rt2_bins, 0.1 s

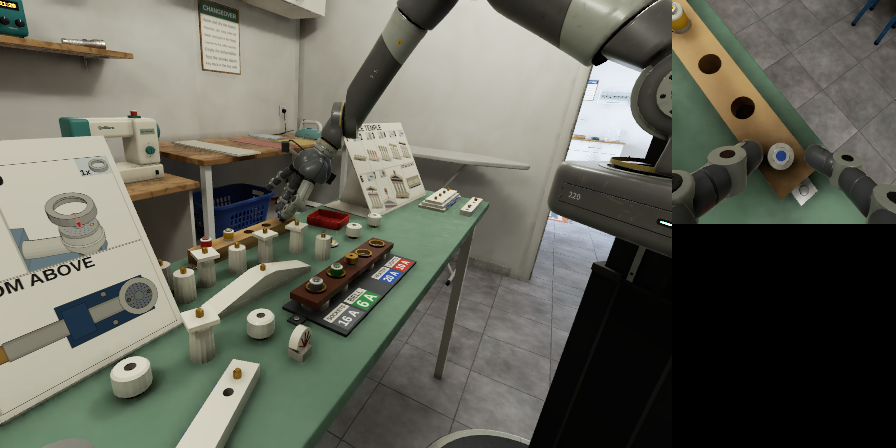R 506 -535 57, 55 -2 -84, 2 -100 3, 34, tips 0 -30 176, 30 124 157, 0 28 178, -30 125 157. Base. Camera 637 325 340, -29 -89 -34, -96 28 7

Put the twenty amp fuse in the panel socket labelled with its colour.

0 128 128 128 128 128 128 214 128 128 128 128 128 128 128 128 128 128 128 128 128 128 128
